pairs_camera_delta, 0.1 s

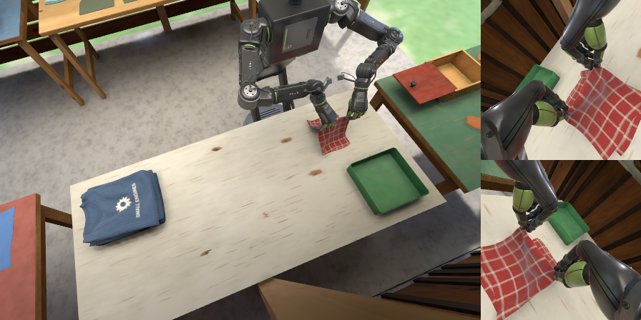R 420 -177 1182, 7 45 89, 72 60 -36, 0, tips 15 38 125, 21 50 126, 4 50 125, -13 47 121, -28 49 110. L 543 -220 1200, 4 46 89, 12 -88 46, 0, tips 15 -40 125, 22 -51 126, 4 -49 125, -12 -47 122, -28 -49 109. Base. Camera 1138, -4 -43 -90

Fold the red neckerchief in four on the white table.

R: position x=+0 y=-2 z=-6 thumb thumb_x=+2 thumb_y=+18 thumb_z=-6 index index_x=-1 index_y=-11 index_z=-4 middle middle_x=+0 middle_y=-4 middle_z=-2 ring ring_x=+0 ring_y=+0 ring_z=+0 little little_x=+0 little_y=+1 little_z=+0 | L: position x=+0 y=-2 z=-6 thumb thumb_x=+2 thumb_y=-18 thumb_z=-6 index index_x=-2 index_y=+11 index_z=-4 middle middle_x=+0 middle_y=+4 middle_z=-2 ring ring_x=+0 ring_y=+0 ring_z=+0 little little_x=+0 little_y=+0 little_z=+0
